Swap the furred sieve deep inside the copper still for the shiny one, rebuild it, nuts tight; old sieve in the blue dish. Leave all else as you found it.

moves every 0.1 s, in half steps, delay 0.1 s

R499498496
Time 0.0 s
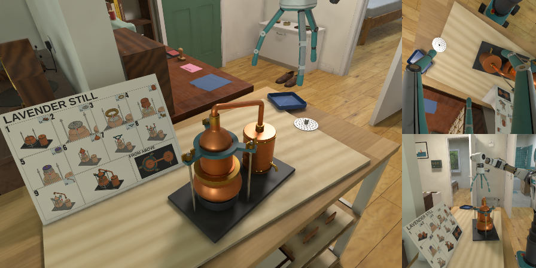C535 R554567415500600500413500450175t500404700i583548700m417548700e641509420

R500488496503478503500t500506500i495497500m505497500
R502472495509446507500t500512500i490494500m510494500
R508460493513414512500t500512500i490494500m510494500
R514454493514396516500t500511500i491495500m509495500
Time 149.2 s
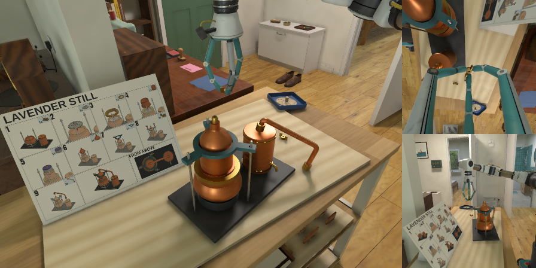C535 R509580409500600500471500596013t500487699i512507699m490505699e595525413

R434498369500434500500
R443500385500442500500
R457508412500456500500e452500486
R475508445498474501500
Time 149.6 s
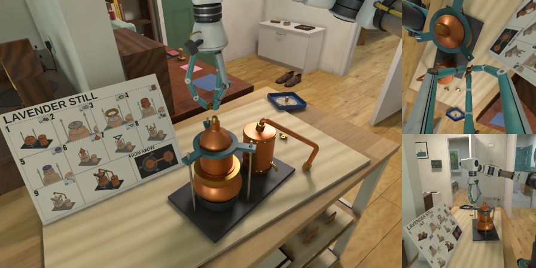C535 R498580390500600501440499580013t500486699i512507700m490505699e583525410

R490506474
hold
hold
hold
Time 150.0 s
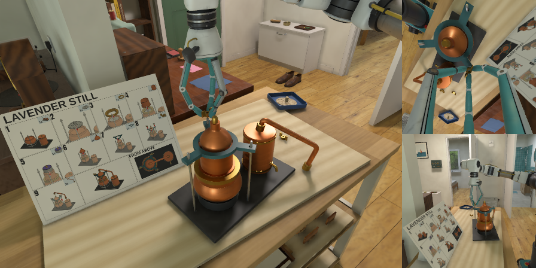C535 R497581387500600500436500577013t500486699i512507700m490505699e582525409

hold
R499504498
R499512498
R499516498
R499516498
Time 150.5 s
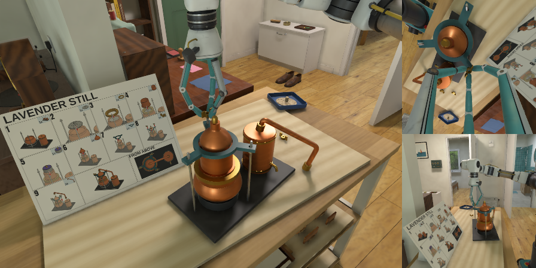C535 R497583387500600500436500577013t500487699i512507700m490505699e582526410

hold
hold
R500500496
hold
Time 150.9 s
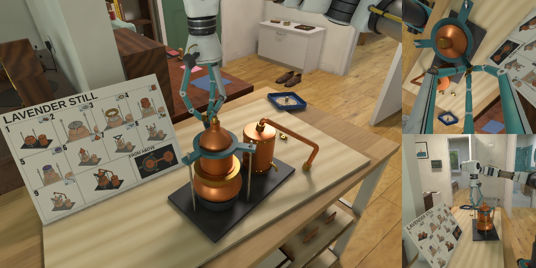C535 R497585387500600500436500577013t500487699i512507700m490505699e582526410

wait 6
R499502496
R500504496
R500508496
R500508496502506499500
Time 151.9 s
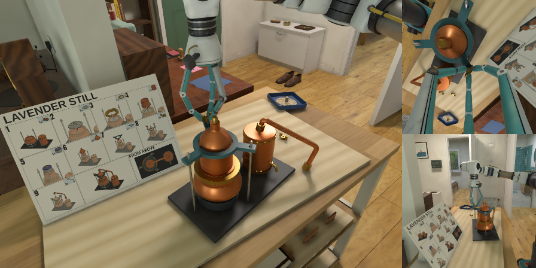C535 R497585387500600500436500577013t500487699i512507699m490505699e582527410

R500506496500540500500
R498502494500580500500
R498500494500612500500t500505498
R498500494500624500500t500506498i498498499m503493498
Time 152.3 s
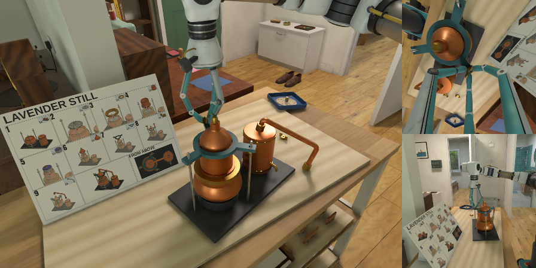C535 R497586387500600500467500594013t500487699i512506699m490507699e582527410

R498500494500628500500m503492498e504486499
R498500494500628500500
R498500494502630499500
R498500494502622499500t500505498
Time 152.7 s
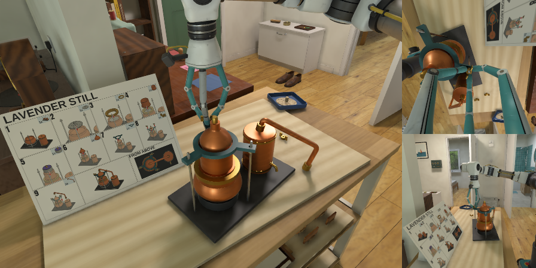C535 R497587386500600500530500595013t500488699i512507699m490507699e582524409

R498500494500588500500
R499500496501548502500
hold
hold
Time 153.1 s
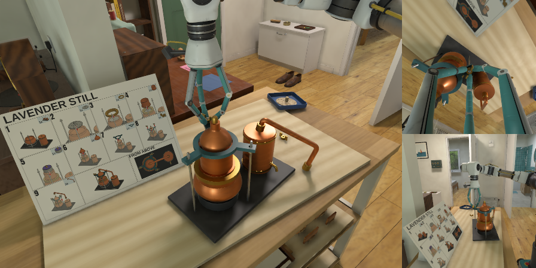C535 R497587386500600500571500571013t500488698i512507699m490507699e582524409

R499500496500500500500
hold
R499498496t500502499i499499499m502496499
R499494496t500501500i499500500m500500501
R499490496t500499500i501500500m499500500
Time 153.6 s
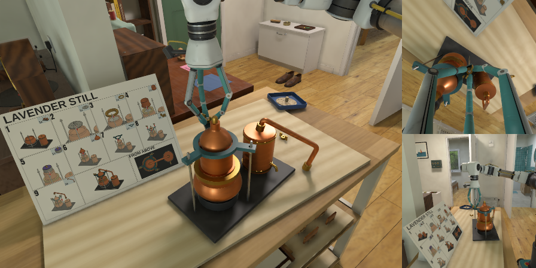C535 R497586386500600500571500571014t500487698i513508699m490508699e582524409

R499488496t500498500i502501500m498500500
R494488513t500497500i502501500m497500499
R487490539t500497500i503501500m497501500
R480494537t500491501i507503500m491504500
